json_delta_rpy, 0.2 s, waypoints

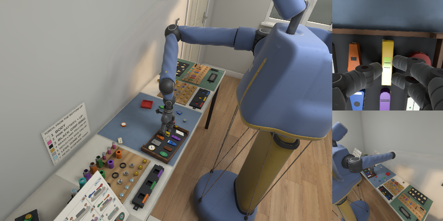R 580 21 860, 0 0 -100, -41 -91 0, 13, tips 0 -19 177, 15 16 178, -15 17 178. Base. Camera 520 1071 1901, 5 -77 -63, -99 -13 7

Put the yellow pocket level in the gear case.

{"arm": {"position": {"x": 0.3, "y": 0.1, "z": -5.2}, "grip": 0.00, "thumb": {"thumb_x": 0.0, "thumb_y": 2.8, "thumb_z": -0.7}, "index": {"index_x": 0.0, "index_y": -2.0, "index_z": -0.5}, "middle": {"middle_x": 0.0, "middle_y": -1.5, "middle_z": -0.5}}}
